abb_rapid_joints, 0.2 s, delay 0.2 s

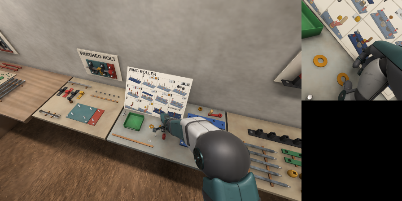R joints -74 50 97 -7 9, 217 617 24, -7 8 -99, 39 92 5, 20, tips 16 22 107, 17 72 107, 6 43 74. Torso joints 625. Base. Head 66 49. Camera -28 244 773, 27 60 -76, 91 -41 0
MoveAbsJ [-73.9,49.6,97.0,-6.7,9.0], vmax, fine, tool0;
g_MoveTo 20.4;
Set_thumb [16.3,22.3,106.8];
Set_index [16.7,72.0,107.3];
Set_middle [6.5,43.5,74.4];
Set_torso [624.7];
Set_base [0.0,0.0,0.0];
Set_head [65.9,49.0];

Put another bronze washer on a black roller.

MoveAbsJ [-74.1,51.9,96.0,-8.1,9.1], vmax, fine, tool0;
Set_thumb [16.2,22.1,106.8];
Set_index [16.2,72.0,107.2];
Set_middle [5.7,43.4,74.0];
Set_base [0.3,0.0,0.0];
Set_head [65.7,49.0];
